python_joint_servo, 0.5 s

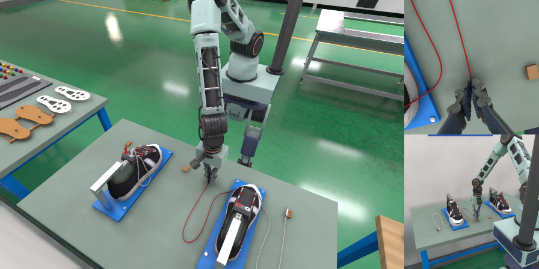R joints 14 49 26 109 -39 31 40, 489 57 33, 0 1 -100, -4 -100 -1, 4. Torso joints 431. Base. Camera 892 206 698, -64 -30 -71, -44 90 2
arm.servo_j([0.253, 0.855, 0.459, 1.904, -0.677, 0.541, 0.706])
arm.gripper.move(0.004)
torso.move(0.431)
base.move(0.000, 0.000, 0.000)

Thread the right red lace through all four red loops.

arm.servo_j([0.074, 0.656, 0.310, 2.050, -0.576, 0.398, 1.147])
arm.gripper.move(0.000)
